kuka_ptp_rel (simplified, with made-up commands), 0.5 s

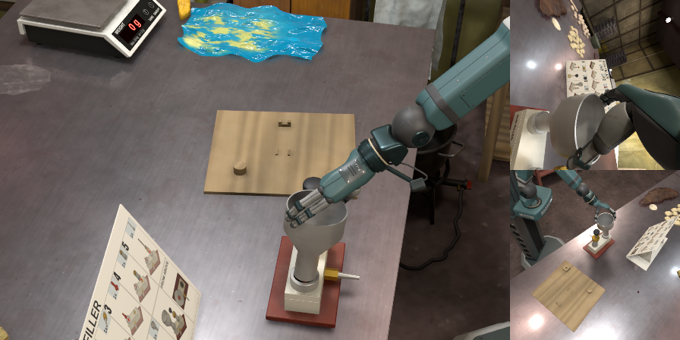R joints 6 10 119 -3 -33, 617 -61 247, 31 -36 -88, 92 34 18, 96, tips 17 -15 121, 21 111 121, 4 109 125. Torso joints 604. Base. Camera 1096 990 1334, -24 -72 -65, -94 33 -1

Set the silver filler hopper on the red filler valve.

PTP_REL {A1 -1.49, A2 4.33, A3 -8.17, A4 9.82, A5 -5.41}
GRIP(94.4)
SET_thumb({thumb_x -1.7, thumb_y 0.7, thumb_z 0.1})
